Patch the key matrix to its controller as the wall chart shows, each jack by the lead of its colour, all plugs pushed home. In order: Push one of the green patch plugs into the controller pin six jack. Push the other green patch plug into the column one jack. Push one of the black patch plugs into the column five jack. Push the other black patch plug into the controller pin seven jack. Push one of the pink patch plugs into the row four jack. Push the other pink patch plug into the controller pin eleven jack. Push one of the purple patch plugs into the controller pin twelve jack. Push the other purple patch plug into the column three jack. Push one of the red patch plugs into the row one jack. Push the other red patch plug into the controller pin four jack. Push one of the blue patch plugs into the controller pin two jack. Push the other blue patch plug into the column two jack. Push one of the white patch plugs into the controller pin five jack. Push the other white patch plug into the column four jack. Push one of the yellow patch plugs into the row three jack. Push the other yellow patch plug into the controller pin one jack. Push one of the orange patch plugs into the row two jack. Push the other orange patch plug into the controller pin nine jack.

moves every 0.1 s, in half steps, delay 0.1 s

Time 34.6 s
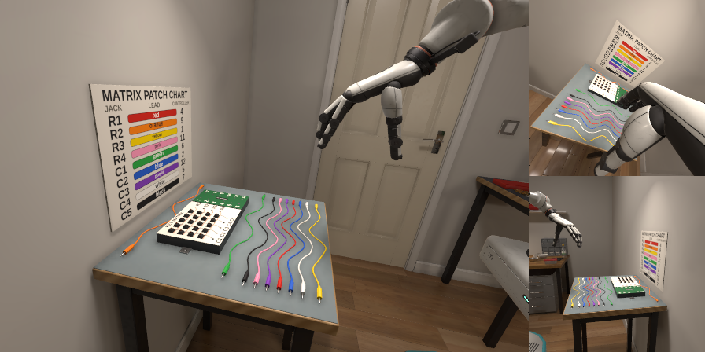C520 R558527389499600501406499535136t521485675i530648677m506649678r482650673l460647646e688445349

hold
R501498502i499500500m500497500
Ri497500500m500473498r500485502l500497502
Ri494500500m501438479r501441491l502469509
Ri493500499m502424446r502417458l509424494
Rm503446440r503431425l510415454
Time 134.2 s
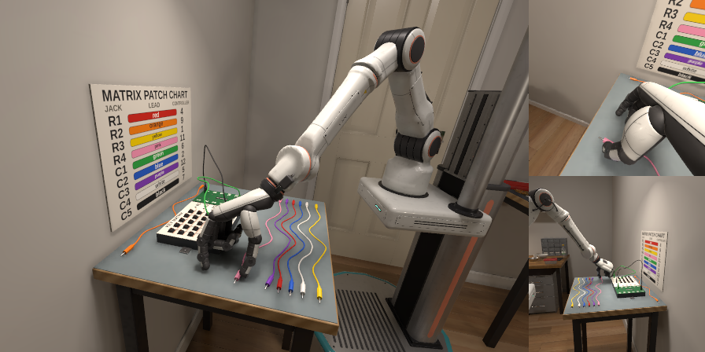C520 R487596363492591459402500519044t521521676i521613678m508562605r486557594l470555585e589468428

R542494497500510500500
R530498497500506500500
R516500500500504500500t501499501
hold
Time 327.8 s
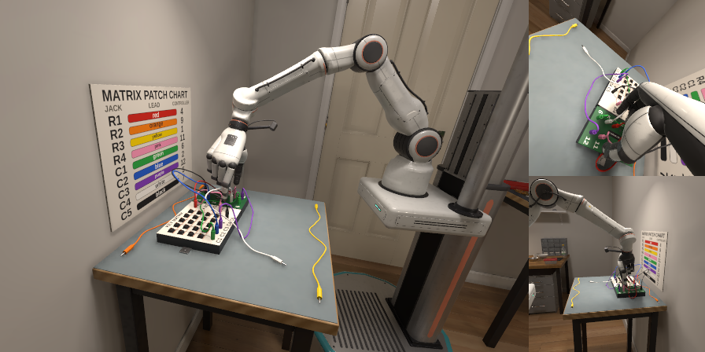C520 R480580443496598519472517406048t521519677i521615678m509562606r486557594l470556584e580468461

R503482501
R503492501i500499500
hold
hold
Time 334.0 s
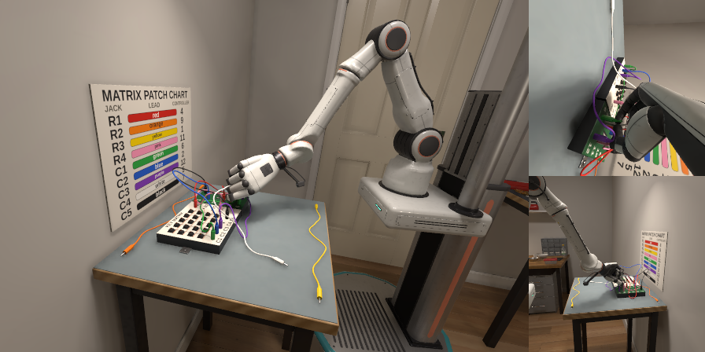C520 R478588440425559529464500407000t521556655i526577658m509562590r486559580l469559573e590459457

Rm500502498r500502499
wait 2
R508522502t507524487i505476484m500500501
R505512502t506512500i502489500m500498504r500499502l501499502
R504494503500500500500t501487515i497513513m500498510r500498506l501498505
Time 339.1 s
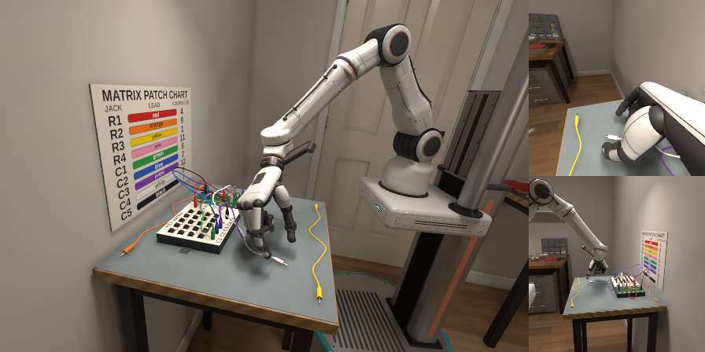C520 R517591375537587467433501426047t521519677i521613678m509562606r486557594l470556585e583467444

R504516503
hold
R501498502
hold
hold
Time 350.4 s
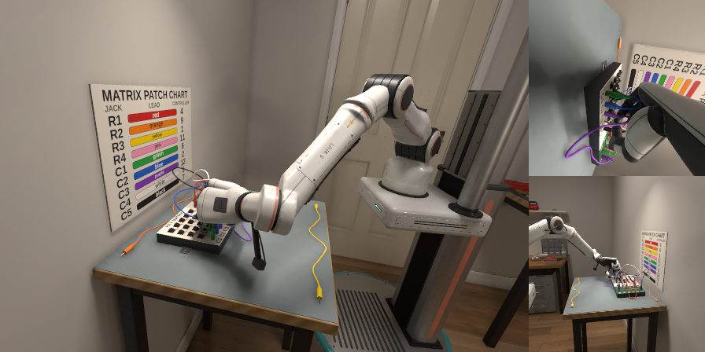C520 R479587408504549587400496507000t523553655i526576658m509564588r486561579l469560572e577498408

R502508499t506526485
hold
hold
hold
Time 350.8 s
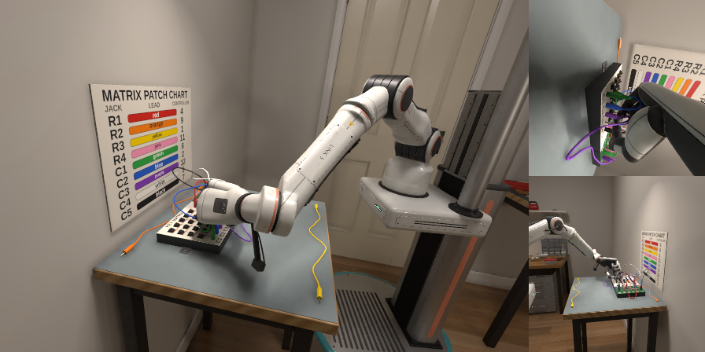C520 R479588408504549587400496507000t522553655i526577658m509564588r486561579l469560572e577498408

R502504499
R501506497
R501508497
R502510499
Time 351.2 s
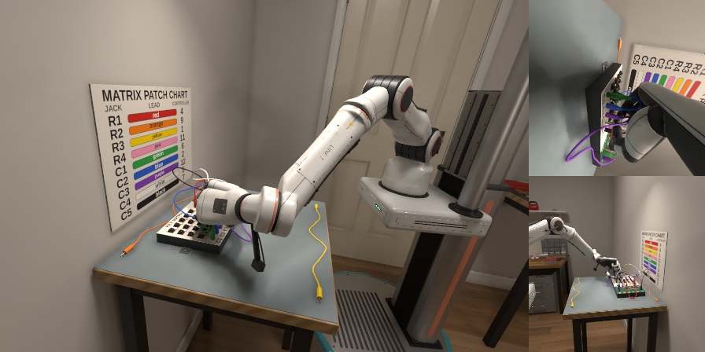C520 R478589408504549587400496507000t522553655i526577658m509564588r486561579l469560572e577499408

hold
hold
hold
R504508500
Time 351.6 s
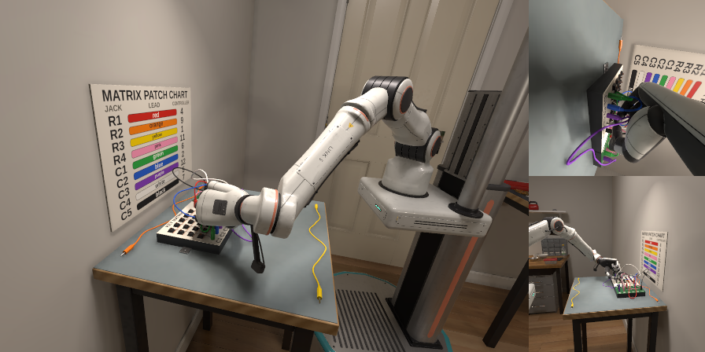C520 R478589408504549587400496507000t522553655i526577658m509564588r486561579l469560572e577499408

R504512500
R504516500
R505522502502500499500
R506526503
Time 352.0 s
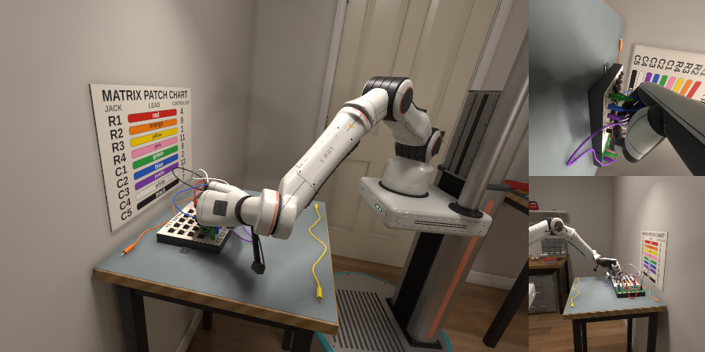C520 R478590408503548588400495506000t521554655i526577658m509564588r486561579l469560572e577500407

R506524503
R506524503
hold
hold
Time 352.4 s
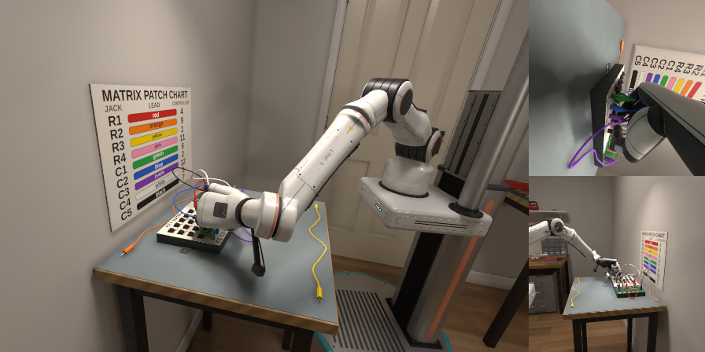C520 R478590407503548588400495506000t521554655i526577658m509564588r486561579l469560572e576501407

R506520506
hold
Rt507525486m500500501
R505514504t506521489i504480486m500500503r500499502l501499502
R504506503499500498500t505508495i502493493m500498510r500498506l502497507
R501502502498500501500t503497499i499505498m500495513r500498508l502495508
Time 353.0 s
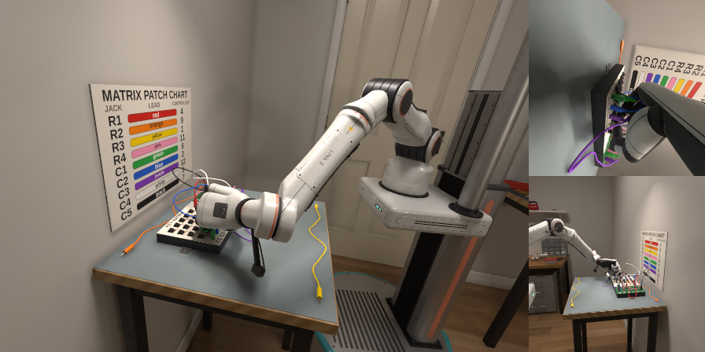C520 R478590407503548587400495507000t521554655i527577658m509564590r486561581l469559573e577500407

R500500500t503495500i498508499m500498512r500497511l501498509
R501494502501500497500t503495501i498509500m499500509
R504486507499500494500i499505501m499501506l500501504
R504480507499500494500t500499500i500501500m499501506r500500502l500500502
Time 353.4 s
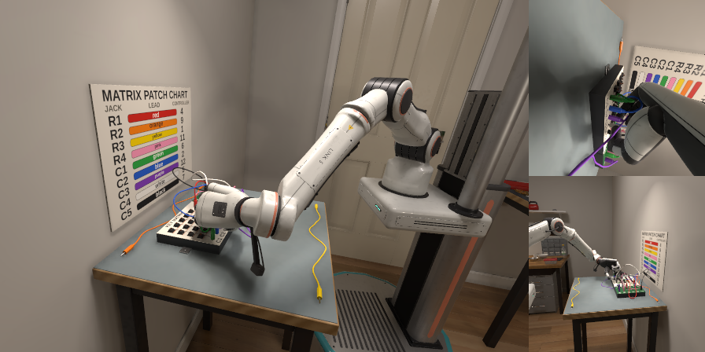C520 R478589407504550587400497507004t525548655i525586656m509561605r486557593l470556583e577499408

R504478507499500494500i500499500
R502484503500500496500m500501500
Rm500500498
hold
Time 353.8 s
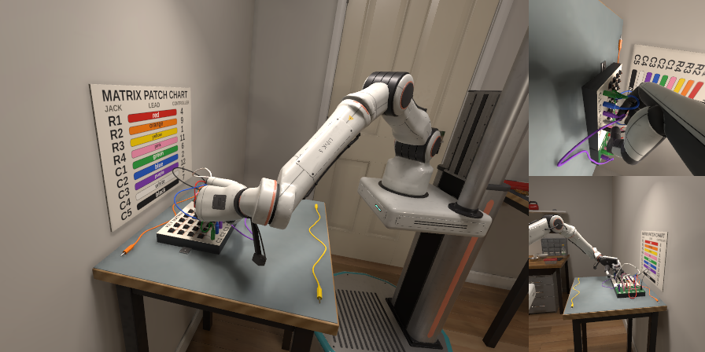C520 R479586408506550587400500506004t524548654i525586657m509562607r486557594l470555585e577497409

Rm500500499
Rt500501500i500499500
Rt500505500i501495500
hold
Rt500504500i500495500
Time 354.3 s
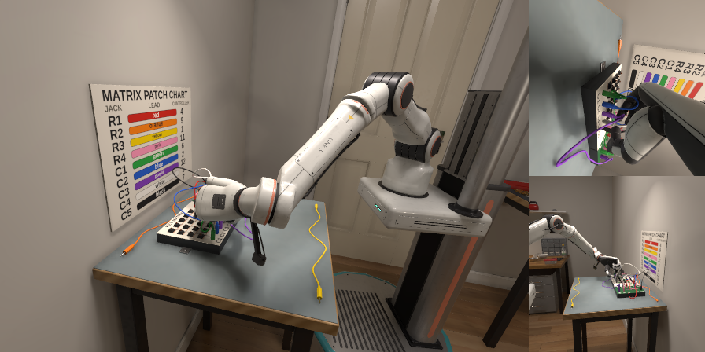C520 R479586408506550587400500507000t525551654i526583657m509562606r486557594l470555585e577497409

Rt500503500i500495500
Rt500503500i500495500
Rt500498500i501495500
Ri500498500
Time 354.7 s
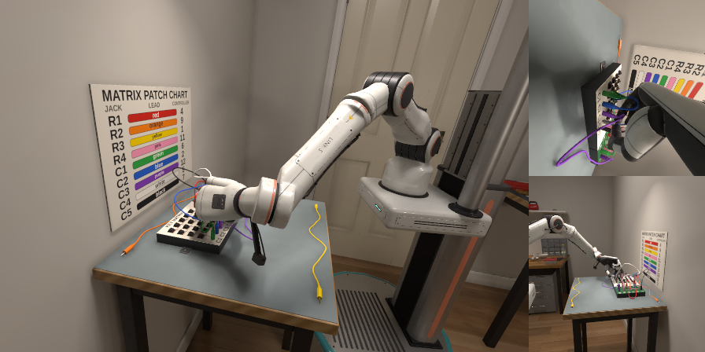C520 R479586408506550587400500507000t524554655i526578657m509561606r486557594l470555585e577497409

Rt501507497i501493496m500500498r500500499l501500499
Rt501506498i501495497m500500496r500500497l501500497
Ri500497498r500500496
R504502503i501496497m500500497l500501497
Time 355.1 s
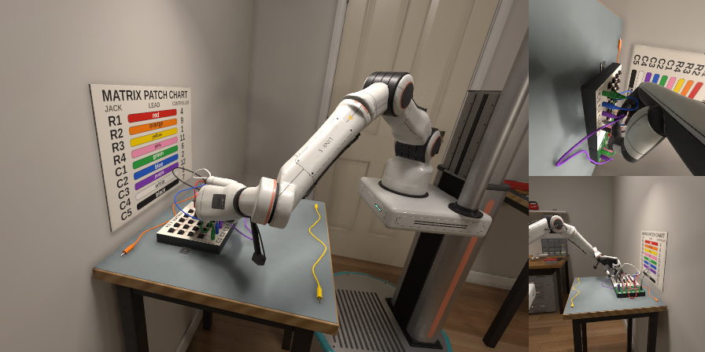C520 R479586408506550587400500507000t525553655i526576657m509562603r486557592l470556583e577497409

R504504503t501506498i501495497m500500497r500501497l500501498
R504510503i501494497m500500496r500501497l500501497
R505514504t501507497r499501497
R506520506501500497500i501493497m500501498
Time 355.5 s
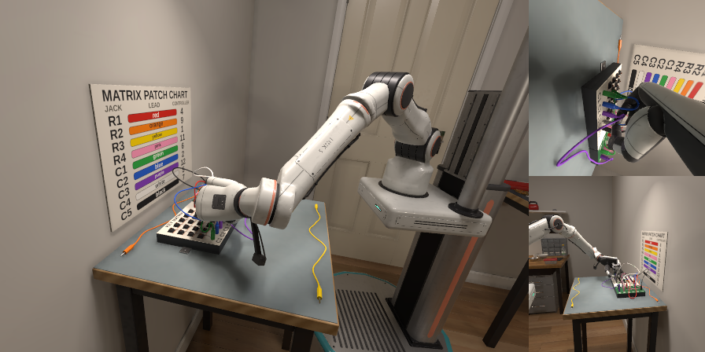C520 R479587408505550587400500507000t524554655i526577657m509562599r486558588l470557579e577497409

R507524505t502508496i502492496
R508526507501500497500t502509496
R509526509t504510496i502491496
R507524508501500497500t505510496i501490495
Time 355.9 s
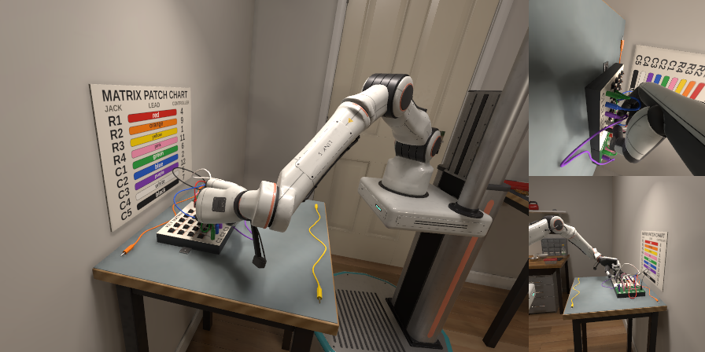C520 R479588408505549587400500506000t520554654i527577657m509563597r486558587l469557578e577498408

R507522508t506511496
Ri502489494m500500499r500501499
hold
Rt507512495i502488493l501500499
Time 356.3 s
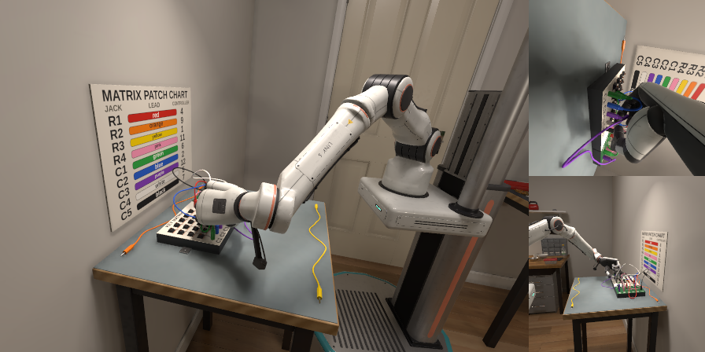C520 R479589408506549587400501506000t519554654i526577657m509563596r486559586l469557578e577498408

R508518510
R509522511t507513495i503487493m500500499r500500499
R510524510503500496500
Rt507514494i503486492m500500499r500501499l500501499
hold
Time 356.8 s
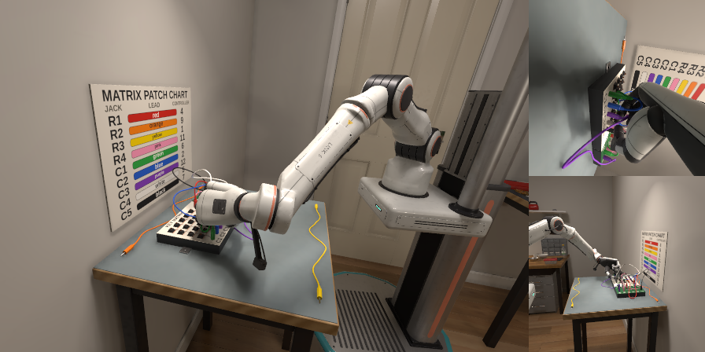C520 R479589408506549587400501506000t519554654i528578657m509563595r486559585l470557577e576499408

Rt507515493i502484491m500500499r500501498
hold
R508516510t507512497i498485493r499500500
R510518501500500496500t503497511i490499506m500499504r500499503l500499502
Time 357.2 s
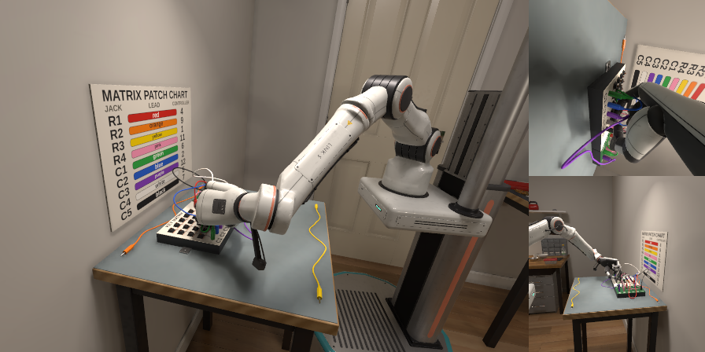C520 R478588409506549587400499507000t523554653i536578658m509563595r486560584l469558577e576498409

R507502501t502475521i488525518m500500508r500501505
R503480505t499468520i495529516m500499510r500498508l501497505
R500460500499498498500t498471511i496528509m499500508l501498505
R501450486496498500500t499486504i498514503r500498505
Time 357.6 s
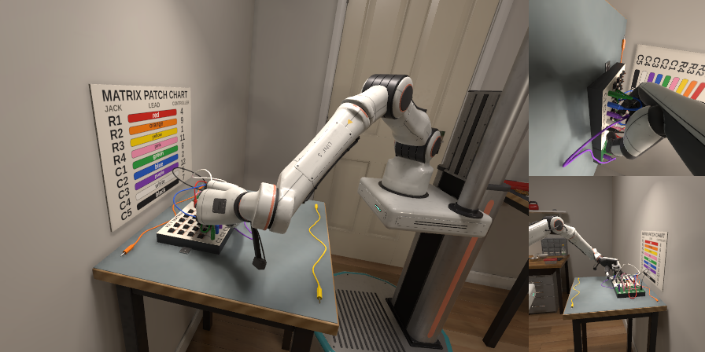C520 R479587408506549587400501507033t521529674i523604676m509562604r486558591l469555581e577496409

R500448470489500501500t501496501m500500501l501500502
R499450457480500502500t501499500m500500499r500500501l501501502
R497446445469500501500
R498442435460502502500t500499500i500499500l500500501
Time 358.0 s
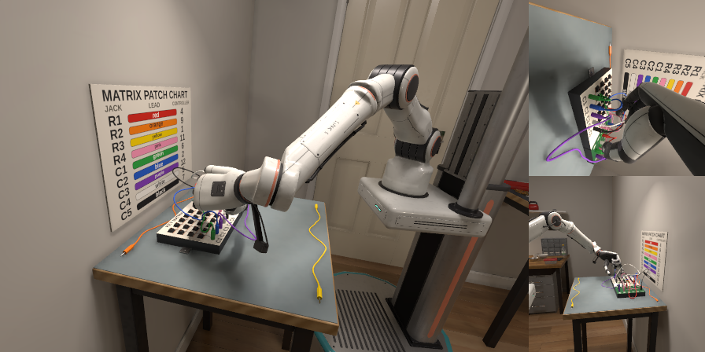C520 R479576400505559581400501506046t522520676i521614678m509562606r486557594l470555584e581489410

R501436433456502504500
R511430437457500508500
R527424450458500512500
R548418464461502517500
